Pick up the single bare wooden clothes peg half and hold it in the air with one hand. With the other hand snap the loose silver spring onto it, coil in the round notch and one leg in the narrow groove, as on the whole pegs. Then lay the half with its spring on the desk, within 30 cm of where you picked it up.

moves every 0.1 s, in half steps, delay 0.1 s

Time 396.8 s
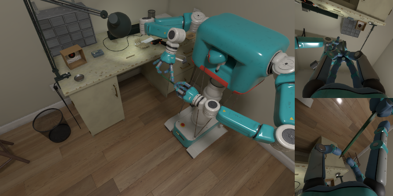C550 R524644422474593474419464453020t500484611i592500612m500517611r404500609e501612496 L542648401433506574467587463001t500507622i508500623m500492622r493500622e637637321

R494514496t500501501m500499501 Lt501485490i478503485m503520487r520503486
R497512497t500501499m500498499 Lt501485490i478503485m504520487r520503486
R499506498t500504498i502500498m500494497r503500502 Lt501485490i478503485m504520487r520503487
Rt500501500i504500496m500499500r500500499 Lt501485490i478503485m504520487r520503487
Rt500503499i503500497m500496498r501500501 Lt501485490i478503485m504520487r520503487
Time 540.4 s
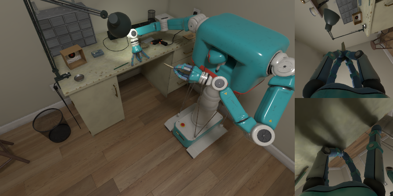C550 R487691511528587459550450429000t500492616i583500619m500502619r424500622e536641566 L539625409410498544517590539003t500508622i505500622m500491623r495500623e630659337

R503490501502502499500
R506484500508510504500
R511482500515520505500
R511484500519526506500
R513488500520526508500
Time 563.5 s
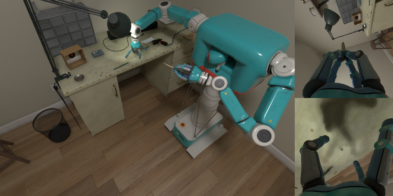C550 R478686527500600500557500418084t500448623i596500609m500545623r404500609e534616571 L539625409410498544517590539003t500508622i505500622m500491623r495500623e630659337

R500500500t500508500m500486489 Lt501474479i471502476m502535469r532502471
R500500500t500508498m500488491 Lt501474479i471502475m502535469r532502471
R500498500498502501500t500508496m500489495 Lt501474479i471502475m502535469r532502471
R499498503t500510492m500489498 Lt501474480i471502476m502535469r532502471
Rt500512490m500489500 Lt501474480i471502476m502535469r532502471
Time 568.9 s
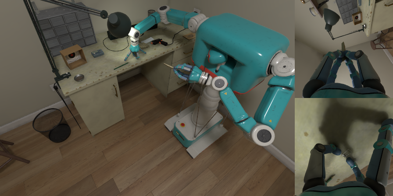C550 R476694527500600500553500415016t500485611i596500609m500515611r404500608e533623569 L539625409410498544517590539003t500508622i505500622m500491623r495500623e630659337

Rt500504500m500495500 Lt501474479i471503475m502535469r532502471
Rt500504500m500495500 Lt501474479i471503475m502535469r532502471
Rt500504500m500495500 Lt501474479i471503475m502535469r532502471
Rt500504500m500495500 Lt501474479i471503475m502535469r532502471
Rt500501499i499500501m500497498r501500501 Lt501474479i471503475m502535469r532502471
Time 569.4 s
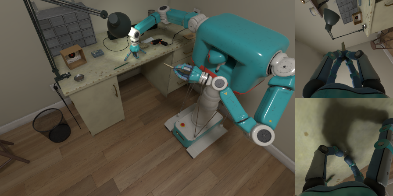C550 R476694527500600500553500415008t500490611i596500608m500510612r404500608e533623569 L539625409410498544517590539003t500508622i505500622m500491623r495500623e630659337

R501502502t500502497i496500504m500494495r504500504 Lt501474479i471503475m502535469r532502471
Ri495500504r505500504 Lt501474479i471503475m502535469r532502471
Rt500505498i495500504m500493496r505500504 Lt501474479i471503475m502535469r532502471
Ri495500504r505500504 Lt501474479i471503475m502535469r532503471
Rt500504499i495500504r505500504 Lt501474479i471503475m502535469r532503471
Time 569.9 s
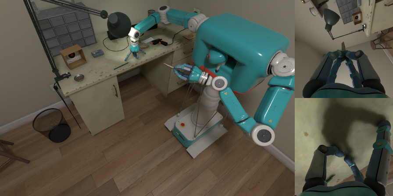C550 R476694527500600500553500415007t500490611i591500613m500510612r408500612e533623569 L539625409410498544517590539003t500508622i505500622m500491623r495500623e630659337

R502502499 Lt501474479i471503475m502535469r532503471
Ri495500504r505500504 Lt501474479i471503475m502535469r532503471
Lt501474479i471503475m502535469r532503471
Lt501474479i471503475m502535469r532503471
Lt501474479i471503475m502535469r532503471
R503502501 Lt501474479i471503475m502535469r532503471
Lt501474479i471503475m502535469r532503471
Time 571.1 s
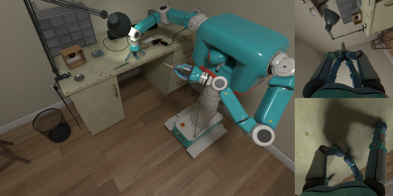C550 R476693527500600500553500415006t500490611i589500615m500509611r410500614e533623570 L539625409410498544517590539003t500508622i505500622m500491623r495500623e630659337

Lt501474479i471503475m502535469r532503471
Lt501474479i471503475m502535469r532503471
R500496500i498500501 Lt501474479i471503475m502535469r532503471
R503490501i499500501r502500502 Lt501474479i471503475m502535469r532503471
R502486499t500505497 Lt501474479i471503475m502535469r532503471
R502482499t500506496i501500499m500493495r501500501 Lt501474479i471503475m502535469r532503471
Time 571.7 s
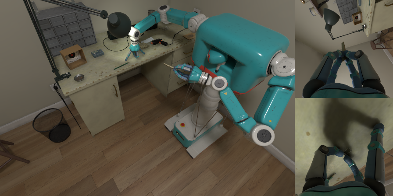C550 R476692527500600500553500415006t500490612i586500617m500509611r413500616e533622570 L539625409410498544517590539003t500508622i505500622m500491623r495500623e630659337

R500480500m500492495r501500501 Lt501474479i471503475m502535469r532503471
R500484500i499500501m500492494 Lt501474479i471503475m502535469r532503471
R500488500 Lt501474479i471503475m502535469r532503471
Lt501474479i471503475m502535469r532503471
Lt501474479i471503475m502535469r532503471
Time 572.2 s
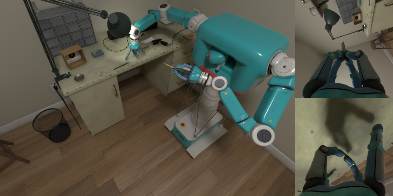C550 R476689527500600500553500415005t500490612i585500618m500509611r415500617e533619570 L539625409410498544517590539003t500508622i505500622m500491623r495500623e630659337

Rr501500500 Lt501474479i471503475m502535469r532503471
Lt501474479i471503475m502535469r532503471
Lt501474479i471503475m502535469r532503471
Lt501474479i471503475m502535469r532503471
R506494498497500499500 Lt501474479i471503475m502535469r532503471
R512486491493500492500 L499498498498500501500t501474479i471503475m502535469r532503471
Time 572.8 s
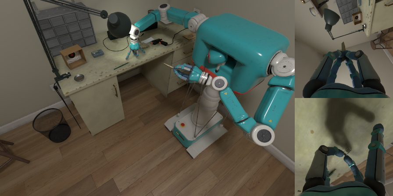C550 R476689527500600499553499415005t500490612i585500617m500509611r419500620e533619570 L539625409410498544517590539003t500508622i505500622m500491623r495500623e630659337

R519478482486502486500 L499498492496500501500t501474479i471503475m502535469r532503471
R526472471482502481500 L497500486493498505500t501474479i471503475m502535469r532503471
R532468465478502476500 L494500483491498505500t501474479i471503475m502535469r532503471
R534466460474502471500 L492500479489498506500t501474479i471503475m502535469r532503471
R540464447471504468500 L491500476488498507500t501474479i471503475m502535469r532503471
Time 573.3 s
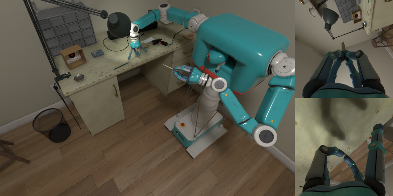C550 R482683521514598486551481416005t500490612i585500617m500509611r420500620e533620570 L538626406410498543514593535003t500508622i505500622m500491623r495500623e631657335

R550462426467506463500 L492502473486498507500t501474479i471503475m502535469r532503471
R555462412465510457500 L492502471484498510500t501474479i471503475m502535469r532503471
R556466403467510457500 L488502468484498510500t501474479i471503475m502535469r532503471
R554470399471510457500 L488500468484498508500t501474479i471503475m502535469r532503471
R553474395474512458500 L490500467482498509500t501474479i471503475m502535469r532503471
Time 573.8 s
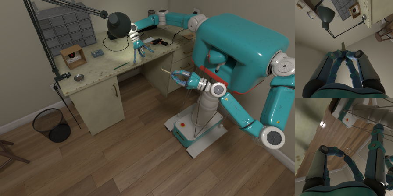C550 R497672496547575454528438427005t500490612i585500617m500509611r420500620e529632564 L534627398409496542505598521003t500508622i505500622m500491623r495500623e634651330

R550476392478514459500e486554462 L490502467484498510500t501474479i471503475m502535469r532503471
R547476389483514459500e481550454 L488502468484498510500t501474479i471503475m502535469r532503471
R542476389487512460500e481550447 L489502470486498507500t501474479i471503475m502535469r532503471
R540478387490512461500 L492500473486498507500t501474479i471503475m502535469r532503471
R534478385494512462500 L494500477488498507500t501474479i471503475m502535469r532503471
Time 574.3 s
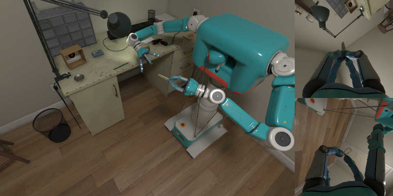C550 R510665465564544437492422438005t500490612i585500617m500509611r420500620e524647551 L531628389409494541497600506003t500508622i505500622m500491623r495500623e637647326

R530474385498510460500 L493500481489498506500t501474479i471503475m502535469r532503471
R525470384502510459500 L494500485491498505500t501474479i471503475m502535469r532503471
R519466384506510459500 L498500490t501474479i471503475m502535469r532503471
R511462385510510458500e476514411 L500498494498500501500t501474479i471503475m502535469r532503471
R505454385514508457500e472500408 L499498498498500501500t501474479i471503475m502535469r532503471
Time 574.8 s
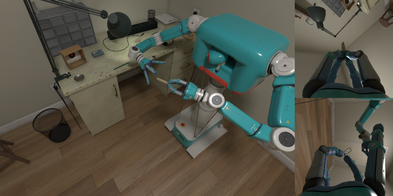C550 R516658436570520431461431439005t500490612i585500617m500509611r419500620e519655532 L529628385409493540492600499003t500508622i505500622m500491623r495500623e638646325

R494446391520506456500 Lt501474479i471503475m502535469r532503471
R484436399525506457500 Lt501474479i471503475m502535469r532503471
R475428409527506458500 L503496501t501474479i471503475m502535469r532503471
R469428426529504462500 Lt501474479i471503475m502535469r532503471
R467432444527502469500t500506495i499500500m500492495 Lt501474479i471503475m502535469r532503471
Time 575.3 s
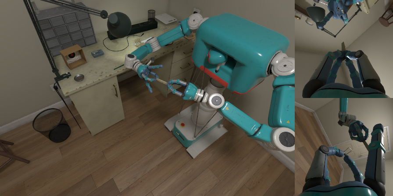C550 R513642406571504430435466432005t500490612i585500617m500509611r419500620e511651506 L529628384409493540492600498003t500508622i505500622m500491623r495500623e638645325

R469442462523502475500 Lt501474479i471503475m502535469r532503471
R484458474515502484500 Lt501474479i471503475m502535469r532503471
R509480479508502493500i496500502 Lt501474479i471503475m502535469r532503471
R524494485i494500503 Lt501474479i471503475m502535469r532503471
R519498493 Lt501474479i471503475m502535469r532503471
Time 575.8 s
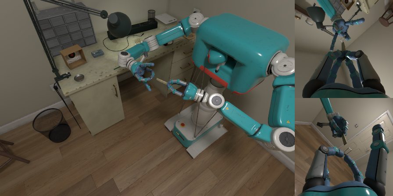C550 R509630395571502430430493429005t500491611i582500619m500509612r419500620e508642494 L529628384409493540492600498003t500508622i505500622m500491623r495500623e638645325

R506498500498500501500i495500502 Lt501474479i471503475m502535469r532503471
Lt501474479i471503475m502535469r532503471
Lt501474479i471503475m502535469r532503471
Lt501474479i471503475m502535469r532503471
Lt501474479i471503475m502535469r532503471
R503498501499502498500 Lt501474479i471503475m502535469r532503471
R506498500497506497500 Lt501474479i471503475m502535469r532503471
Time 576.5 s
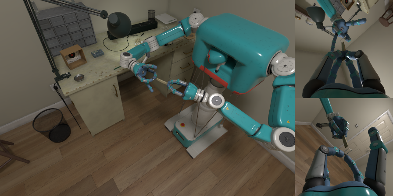C550 R510630394571502429430492429005t500491611i576500621m500510612r419500620e508642494 L529628384409493540492600498003t500508622i505500622m500491623r495500623e638645325

R510498498496508495500 Lt501474479i471503475m502535469r532503471
R510498498495510493500e504514516 Lt501474479i471503475m502535469r532503471
R509498497495510491500 Lt501474479i471503475m502535469r532503471
R510498498495510491500 Lt501474479i471503475m502535469r532503471
R510498498495510493500t500505497i499500501m500491493 Lt501474479i471503475m502535469r532503471
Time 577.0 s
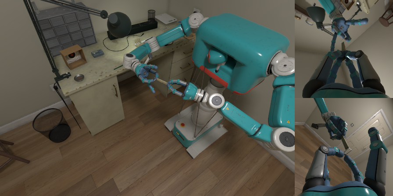C550 R512630393565495424424494435005t500491611i576500621m500510612r419500620e509646498 L529628384409493540492600498003t500508622i505500622m500491623r495500623e638645325

Lt501474479i471503475m502535469r532503471
Lt501474479i471503475m502535469r532503471
Lt501474479i471503475m502535469r532503471
Lt501474479i471503475m502535469r532503471
Lt501474479i471503475m502535469r532503471
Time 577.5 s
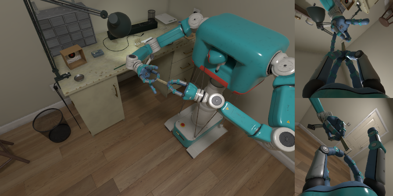C550 R513630393562492422421495439005t500490612i575500622m500509612r419500620e510649499 L529628384409493540492600498003t500508622i505500622m500491623r495500623e638645325

Lt501474479i471503475m502535469r532503471
Lt501474479i471503475m502535469r532503471
Lt501474479i471503475m502535469r532503471
Lt501474479i471503475m502535469r532503471
R506496498 Lt501474479i471503475m502535469r532503471
R507496495 Lt501474479i471503475m502535469r532503471
R509498495 Lt501474479i471503475m502535469r532503471
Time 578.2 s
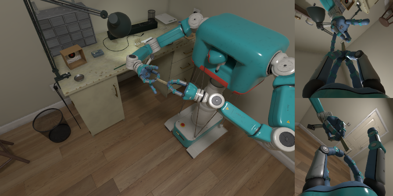C550 R513630392562492422421495438005t500490612i575500622m500509612r419500620e511649499 L529628384409493540492600498003t500508622i505500622m500491623r495500623e638645325

R509498497 Lt501474479i471503475m502535469r532503471
R509498497 Lt501474479i471503475m502535469r532503471
R509496497 Lt501474479i471503475m502535469r532503471
R509496497 Lt501474479i471503475m502535469r532503471
R511498496 Lt501474479i471503475m502535469r532503471
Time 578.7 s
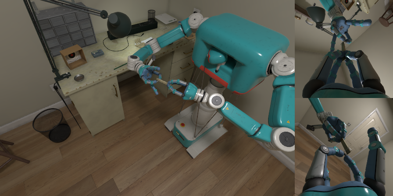C550 R515630391562492422421495438005t500490612i575500622m500509612r419500620e511649498 L529628384409493540492600498003t500508622i505500622m500491623r495500623e638645325

R511498496 Lt501474479i471503475m502535469r532503471
R509498497 Lt501474479i471503475m502535469r532503471
R508498497 Lt501474480i471503475m502535469r532503471
R509498497 Lt501474480i471503475m502535469r532503471
R509496495 Lt501474479i471503475m502535469r532503471
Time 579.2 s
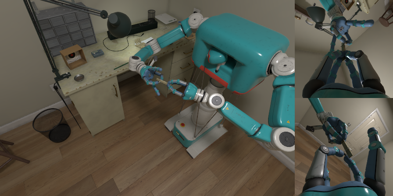C550 R517630390562492422421495438005t500490612i575500622m500509612r419500620e511649498 L529628384409493540492600498003t500508622i505500622m500491623r495500623e638645325

R509496495 Lt501474479i471503475m502535469r532503471
R509498497 Lt501474479i471503475m502535469r532503471
R510498498 Lt501474479i471503475m502535469r532503471
R508496499500502500500 Lt501474479i471503475m502535469r532503471
R508496497500506500500 Lt501474479i471503475m502535469r532503471
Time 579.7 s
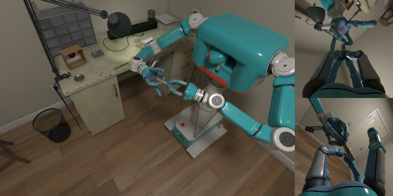C550 R520630388561492421421495439005t500490612i575500622m500509612r419500620e512650497 L529628384409493540492600498003t500508622i505500622m500491623r495500623e638645325

R508498497500508500500 Lt501474480i471503475m502535469r532503471
R508498497498506501500 Lt501474480i471503475m502535469r532503471
R508498499497506499500 Lt501474479i471503475m502534469r532503471
R506496500 Lt501474479i471503475m502534469r532503471
R504496500500502500500 Lt501474479i471503475m502534469r532503471
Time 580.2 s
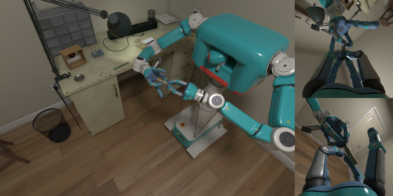C550 R521630387557490418418495443005t500490612i575500622m500509612r419500620e512652499 L529628384409493540492600498003t500508622i505500622m500491623r495500623e638645325

Lt501474479i471503475m502535469r532503471
Lt501474479i471503475m502535469r532503471
Lt501474479i471503475m502534469r532503471
Lt501474480i471503475m502534469r532503471
Lt501474480i471503475m502534469r532503471
Lt501474479i471503475m502534469r532503471
Lt501474479i471503475m502534469r532503471
R502498499500504500500 Lt501474479i471503475m502534469r532503471
R504498500500512500500 Lt501474479i471503475m502534469r532503471
R508498499500518500500 Lt501474479i471503475m502534469r532503471
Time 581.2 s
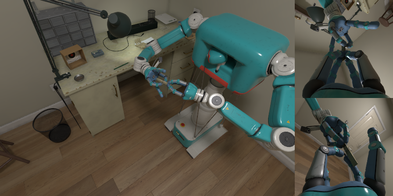C550 R521630387554491417416495446005t500490612i575500622m500509612r419500620e512652500 L529628384409493540492600498003t500508622i505500622m500491623r495500623e638645325

R508498499500522500500 Lt501474479i471503475m502534469r532503471
R508498499499526498500t500506495m500492495e496496529 Lt501474479i471503475m502534469r532503471
R508498499497532499500e490484536 Lt501474479i471503475m502534469r532503471
R508500499497536499500e483468534 Lt501474479i471503475m502534469r532503471
R506498500497532499500e474450527 Lt501474479i471503475m502534469r532503471
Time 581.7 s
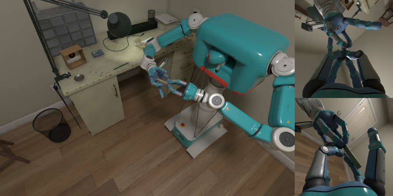C550 R522630386535490407406496465005t500491611i575500622m500509612r419500620e511651507 L529628384409493540492600498003t500508622i505500622m500491623r495500623e638645325

R503496501497524499500 Lt501474479i471503475m502534469r532503471
R499498503500514500500 Lt501474479i471503475m502534469r532503471
R501496502 Lt501474479i471503475m502534469r532503471
Lt501474479i471503475m502534469r532503471
Rt500505497m500491493 Lt501474479i471503475m502534469r532503471
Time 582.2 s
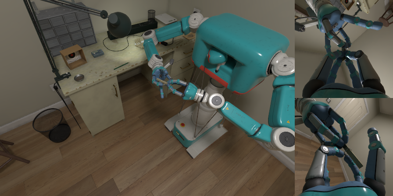C550 R522631386517489402401496483005t500491611i575500622m500510613r418500620e507641511 L529628384409493540492600498003t500508622i505500622m500491623r495500623e638645325

Lt501474480i471503475m502534469r532503471
Lt501474480i471503475m502534469r532503471
Lt501474479i471503475m502534469r532503471
Lt501474479i471503475m502534469r532503471
Rt500503498m500494496r498500499 Lt501474479i471503475m502534469r532503471
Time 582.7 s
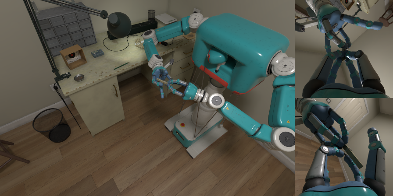C550 R522631386517489402402496483005t500491611i575500622m500510612r418500620e507641511 L529628384409493540492600498003t500508622i505500622m500491623r495500623e638645325

Rt500501500m500499500r499500500 Lt501474479i471503475m502534469r532503471
R501498502t500499500m500501500 Lt501474479i471503475m502534469r532503471
R501500502500498500500t500497500m500503500 Lt501474479i471503475m502534469r532503471
Rt500495500m500505500 Lt501474479i471503475m502534469r532503471
Rt500492500i509500495m500509500r494500496 Lt501474480i471503475m502534469r532503471
